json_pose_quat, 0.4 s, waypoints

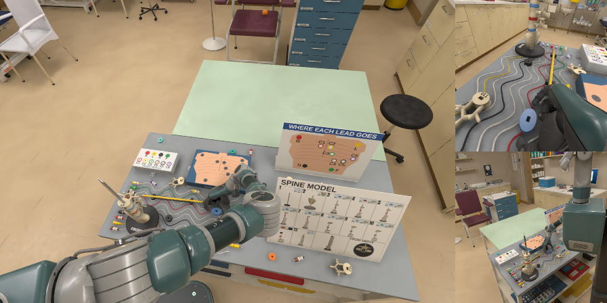R 331 -361 9, -43 25 -87, 50 87 0, 42, tips 17 7 118, 16 86 119, 6 43 74, -10 40 66, -22 39 60. Base. Camera -44 -329 969, 56 -15 -82, -33 -94 -5
{"arm": {"position": [0.331, -0.361, 0.009], "rotation": [0.246, -0.250, -0.934, -0.068], "gripper": 0.042, "thumb": [0.017, 0.007, 0.118], "index": [0.016, 0.086, 0.119], "middle": [0.006, 0.043, 0.074], "ring": [-0.010, 0.040, 0.066], "little": [-0.022, 0.039, 0.060]}, "base": [0.000, 0.000, 0.000]}

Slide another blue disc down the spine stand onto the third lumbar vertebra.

{"arm": {"position": [0.328, -0.360, 0.001], "rotation": [0.246, -0.249, -0.934, -0.070], "gripper": 0.034, "thumb": [0.015, 0.013, 0.109], "index": [0.015, 0.081, 0.110], "middle": [0.006, 0.043, 0.073], "ring": [-0.010, 0.041, 0.065], "little": [-0.021, 0.039, 0.060]}, "base": [0.000, 0.000, -0.001]}
